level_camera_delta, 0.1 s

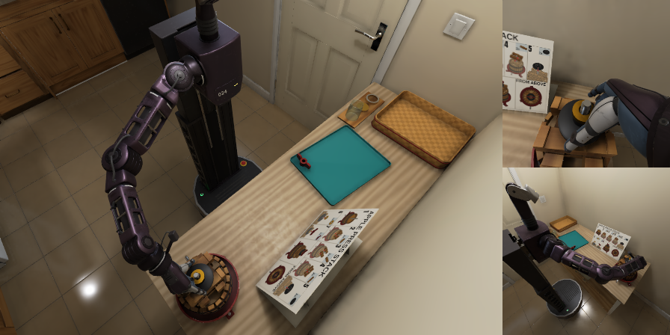R -175 824 137, 42 88 21, 45 0 -89, 60, tips 13 -10 103, 13 89 104, 5 37 63, -9 34 55, -18 32 50. Base. Camera 1066, -2 85 53, 100 2 0

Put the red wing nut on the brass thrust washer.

R500492500500500500499t500500500i500500500m500500500r500500499l500500500
